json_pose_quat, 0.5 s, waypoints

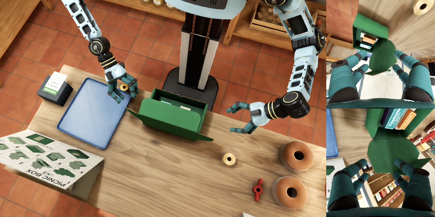R 464 -174 1080, 51 63 -59, -42 78 46, 58, tips 18 -37 131, 19 37 131, -19 37 131, -19 -37 131. L 427 262 1096, 24 -65 -72, 89 44 -10, 58, tips 19 37 131, 19 -37 131, -19 -37 131, -19 37 131. Base. Camera 762 126 1960, -31 -15 -94, -35 94 -3
{"right": {"position": [0.464, -0.174, 1.080], "rotation": [0.329, -0.125, 0.884, 0.307], "gripper": 0.058, "thumb": [0.018, -0.037, 0.131], "index": [0.019, 0.037, 0.131], "middle": [-0.019, 0.037, 0.131], "ring": [-0.019, -0.037, 0.131]}, "left": {"position": [0.427, 0.262, 1.096], "rotation": [0.289, 0.471, 0.799, -0.236], "gripper": 0.058, "thumb": [0.019, 0.037, 0.131], "index": [0.019, -0.037, 0.131], "middle": [-0.019, -0.037, 0.131], "ring": [-0.019, 0.037, 0.131]}, "base": [0.000, 0.000, 0.000]}

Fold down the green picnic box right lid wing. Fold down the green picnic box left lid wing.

{"right": {"position": [0.503, -0.184, 1.082], "rotation": [0.300, -0.496, 0.780, 0.236], "middle": [-0.019, 0.038, 0.131]}, "left": {"position": [0.496, 0.227, 1.082], "rotation": [0.298, 0.504, 0.779, -0.223], "gripper": 0.057}}
